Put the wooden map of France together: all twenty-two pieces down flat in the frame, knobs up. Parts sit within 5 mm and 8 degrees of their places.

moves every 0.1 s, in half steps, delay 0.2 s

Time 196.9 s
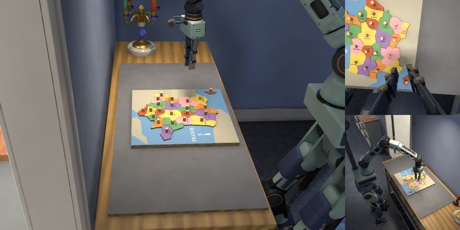C534 R525673594499600500460500592024e589564550

hold
hold
hold
hold
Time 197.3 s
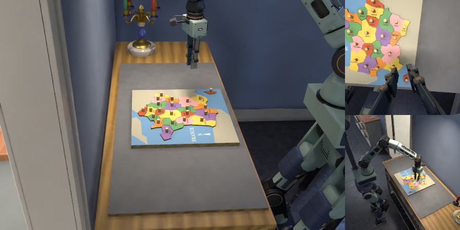C534 R526672595500600500460500592024e590563550

hold
hold
hold
hold
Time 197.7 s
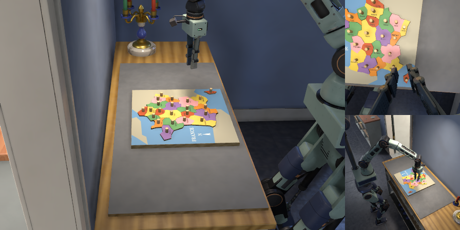C534 R526672595500600500460500592024e590563550

hold
hold
hold
hold
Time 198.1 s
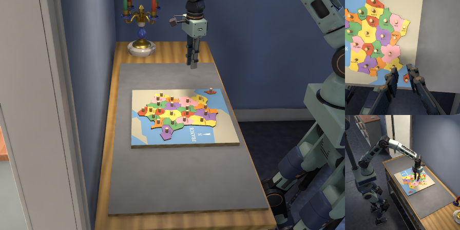C534 R526672595500600500460500592024e590563550

done
